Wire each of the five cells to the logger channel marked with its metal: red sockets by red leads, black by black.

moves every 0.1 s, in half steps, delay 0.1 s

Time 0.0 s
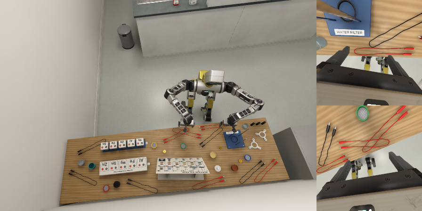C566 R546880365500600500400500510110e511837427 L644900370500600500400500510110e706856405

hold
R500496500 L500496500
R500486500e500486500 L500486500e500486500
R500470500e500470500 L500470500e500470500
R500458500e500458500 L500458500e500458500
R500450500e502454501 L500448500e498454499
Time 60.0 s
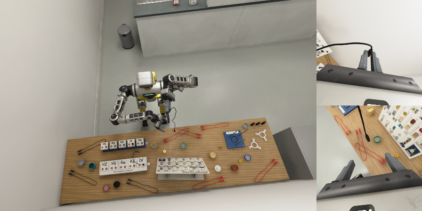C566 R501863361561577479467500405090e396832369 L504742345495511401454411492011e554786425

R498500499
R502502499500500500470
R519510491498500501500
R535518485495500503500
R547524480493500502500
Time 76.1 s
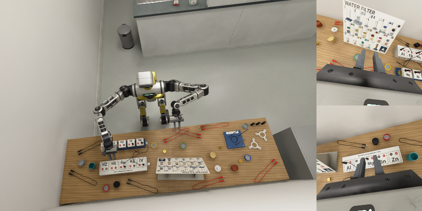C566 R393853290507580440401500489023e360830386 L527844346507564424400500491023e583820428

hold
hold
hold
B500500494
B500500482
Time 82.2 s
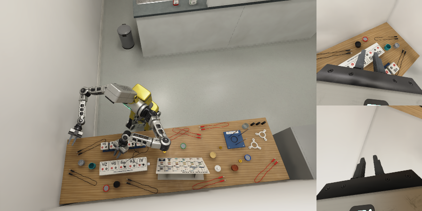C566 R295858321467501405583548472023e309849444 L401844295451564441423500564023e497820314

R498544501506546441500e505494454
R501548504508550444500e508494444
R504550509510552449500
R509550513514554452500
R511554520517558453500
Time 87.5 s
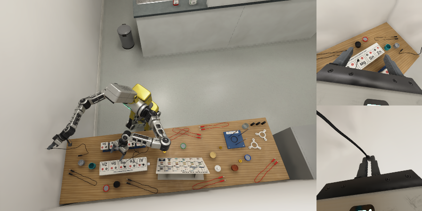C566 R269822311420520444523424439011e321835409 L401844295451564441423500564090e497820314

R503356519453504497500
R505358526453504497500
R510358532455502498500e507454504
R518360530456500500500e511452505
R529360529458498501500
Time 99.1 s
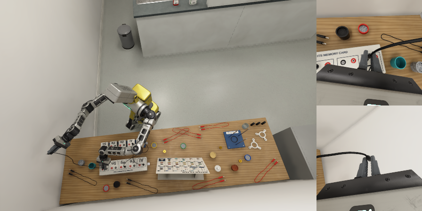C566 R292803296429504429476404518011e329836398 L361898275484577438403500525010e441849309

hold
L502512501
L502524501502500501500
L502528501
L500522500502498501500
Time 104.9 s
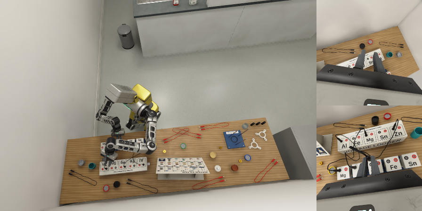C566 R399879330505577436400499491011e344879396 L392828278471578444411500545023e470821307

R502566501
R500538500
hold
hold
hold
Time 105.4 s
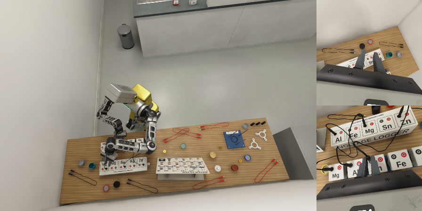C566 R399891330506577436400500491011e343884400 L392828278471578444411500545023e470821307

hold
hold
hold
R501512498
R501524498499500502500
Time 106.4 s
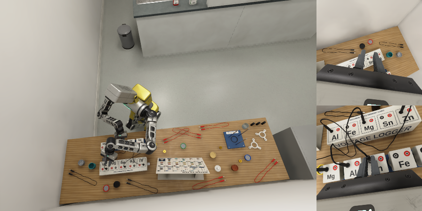C566 R399897330506577436400499491011e343887402 L392828278471578444411500545023e470821307

R500512500
hold
hold
hold
R498504499
R498510499
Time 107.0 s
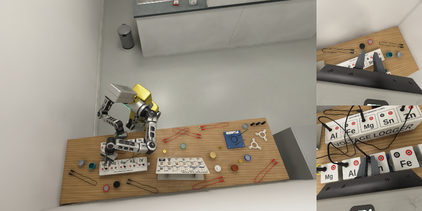C566 R400899330506577436400500490011e343888403 L392828279471578444411500545023e470821307

R498518499
R498524499
R498528501
R498528501
R498528501
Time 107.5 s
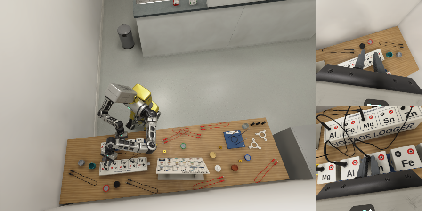C566 R400902330506575434400500490011e343890405 L392827279471578444411500545023e470821307

hold
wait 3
R500510500
R500502500506500502512
R500500500
hold
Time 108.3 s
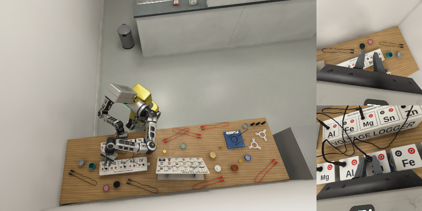C566 R399902330506577436400499490023e343890405 L392828278471578444411500545023e470821307

hold
R499496502
R498480514
R497462524
R497442524
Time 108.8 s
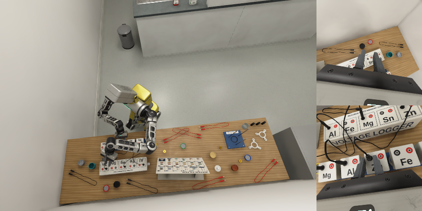C566 R399898333506577436400499490023e343888404 L392828278471578444411500545023e470821307

R499428518
R499408510e501452461
R493394504e490426454
R472392504e459396470
R446402508e432382499
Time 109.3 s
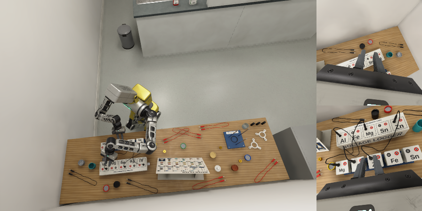C566 R397873336506577436400499490023e339872396 L392828278471578444411500545023e470821307

R418416512e419402535
R399434517e420430563
R393446519e432460572
R395456518
R415466515
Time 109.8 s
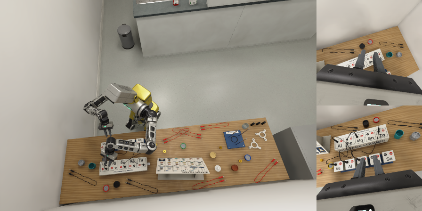C566 R371856340506577436400499490023e321856410 L392828279471578444411500545023e470821307

R439476510
R469488506
R489496501
hold
hold
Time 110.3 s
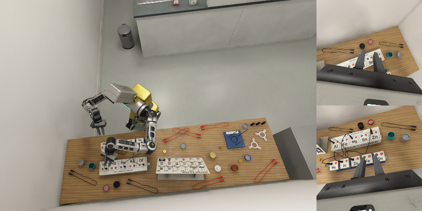C566 R363852342506577436400499490023e318855415 L392828278471578444411500545023e470821307

hold
L499508498504498499500
L500530494513496499500
L501558490523490500500e503510497
L506586485537482500500e507510498
L511608482549472502500e509510498
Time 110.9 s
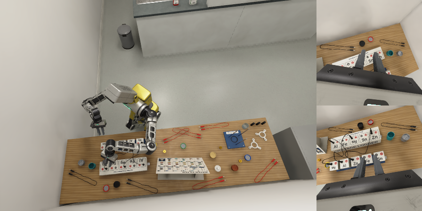C566 R363852342506577436400499490023e318855415 L392836277474584452408495540023e470823307

L518626480557462504500e509514496
L529636479561452505500e514518496
L538638477564440508500e516524494
L544632475564430510500e516526494
R500502500 L552622469559420511500e516524494
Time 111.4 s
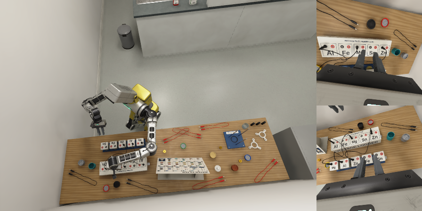C566 R363852342506577436400499490023e318855415 L398870271481598494402481490023e473828306

L557608462553416511500e521522498
L559592452545416509500e517522499
L563580447535418508500e518522497
L561566447527424506500e515518498
L558550450519436505500e515510500
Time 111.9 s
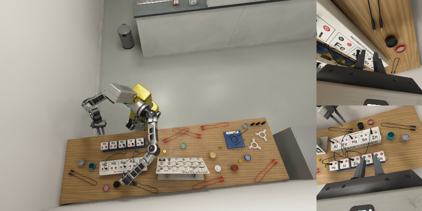C566 R363853342506577436400499490023e318855415 L414896259467593517440493420023e478834305

L547536457513450504500e508508500
L533524470508466502500
L519512485504482501500
L508504494500492500500
hold
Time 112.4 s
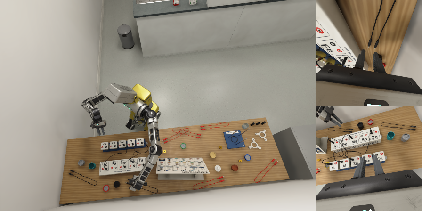C566 R363853342506577436400499490023e318855415 L424904251459590513471500404023e480836305

hold
L498498501500502500500
hold
hold
hold
L488520505
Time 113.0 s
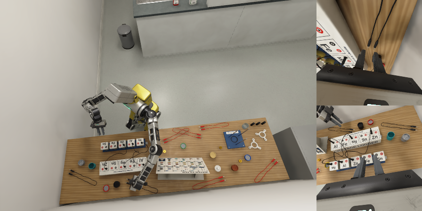C566 R363853342506577436400499490023e318855415 L423904251460591512471500404023e480835305

L474542509500502500500
L466558511e481538495
L466560511500502500500e481546495
L473554509
L482540505
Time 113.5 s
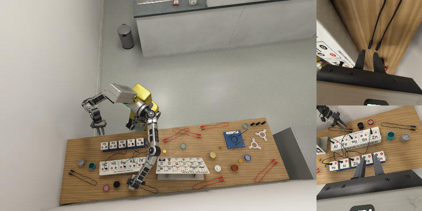C566 R363853342506577436400499490023e318855415 L416916254460591513469500405023e475844304

L486532504
L489530503
L491530502
L493528502
L496518501
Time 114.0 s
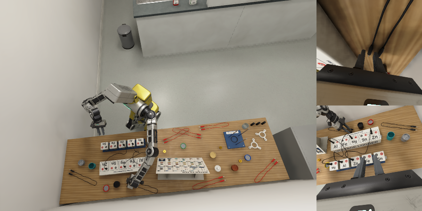C566 R363853342506577436400499490023e318855415 L413924254460591513469500405023e471849304

L496506499
hold
hold
hold
L502500499500502500477
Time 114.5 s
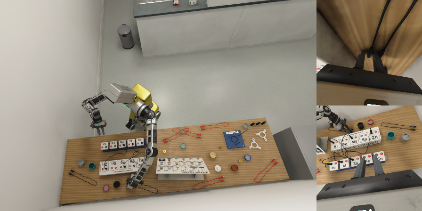C566 R363853342506577436400499490023e318855415 L412926254460591513469500405023e471849304

hold
L500500500500500500500
hold
hold
hold
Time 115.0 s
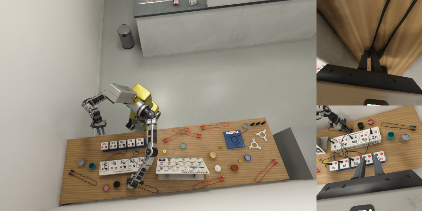C566 R363853342506577436400499490023e318855415 L413926254460591513469500405011e471850304

R500500500500500500540 L500472500
R500500500500500500540 L498442501500502500500
R500498500500500500540 L494416498497502503500
R500500500500500500534 L490406497494504507500
L482396491486508513500
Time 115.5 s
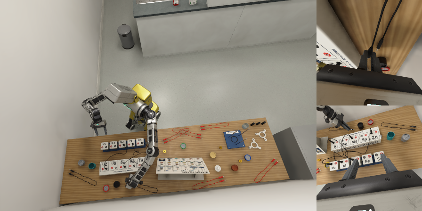C566 R363853342506577436400499490090e318855415 L412910254458590512468497405011e475841304

L471388486478512521500e529452506
L459378482470516531500e533456509
L454368481465518536500
L455362483462518537500
L460358487461518535500
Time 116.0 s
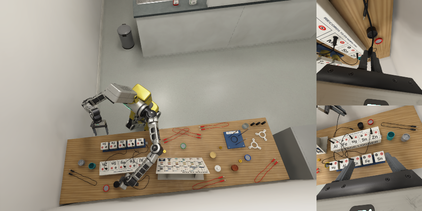C566 R363853342506577436400499490090e318855415 L401877250436577496460462416011e484831306

L465356492459516534500
L471356498459514534500
L480356505460514532500e531478515
L487354511458512530500
L493354517458510530500
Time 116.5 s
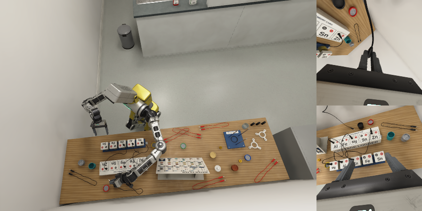C566 R363853342506577436400499490090e318855415 L395839250415550482468424443011e492826310

L498356522458510530500
L507358527458510530500
L512358532456508529500
L518360540457506527500e527488516
L520362547457504525500
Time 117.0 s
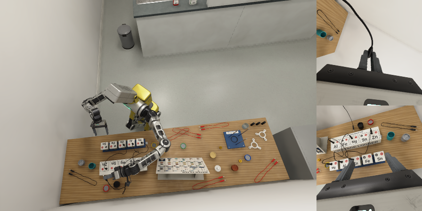C566 R363853342506577436400499490090e318855415 L397801258405517476488403480011e499824313

L518366555460506524500
L512372562462506518500
L497386576464508509500
L482398595469510500500e488454513
L468416605474508490500
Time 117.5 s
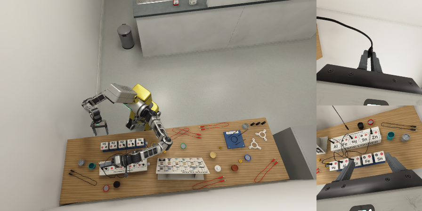C566 R363853342506577436400499490090e318855415 L398768277402497480500401513011e499817316

L465428611475506485500
L467434615476502483500
L473436617475498485500
L480440615475494487500e486430544
L484446608477492487500
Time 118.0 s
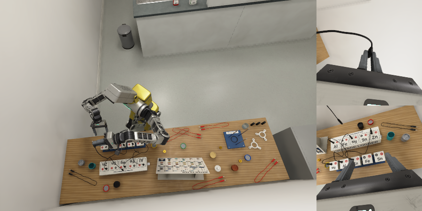C566 R363853342506577436400499490090e318855415 L391751307402506480487408536011e494800324

L490456587480492490500e482454534
L493470560485494494500e480472519
L496484528
L500494508
hold
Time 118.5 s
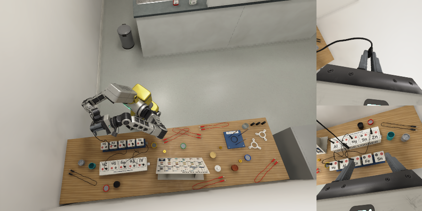C566 R363853342506577436400499490090e318855415 L389744321404509475480413545011e490792329

hold
hold
hold
hold
R507502496500498500500
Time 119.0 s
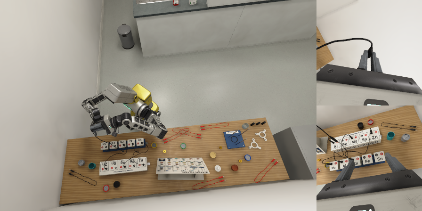C566 R363853342506577436400499490090e318855415 L389744321404509475481413545011e491792329

R531508480501488498500e509494484
R566518456501476498500e518486466
R596530440501466498500e523478455
R610538435501462498500e532476447
R601540443500464500500e533476451
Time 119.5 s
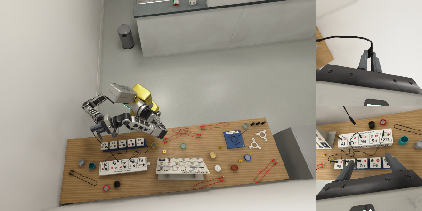C566 R381859330521577440405501468090e323851406 L389744321404509475480413545011e490792329

R578532460498474501500e527480464
R543520479498486499500e513490483
R515508492498494499500
R502502499
hold
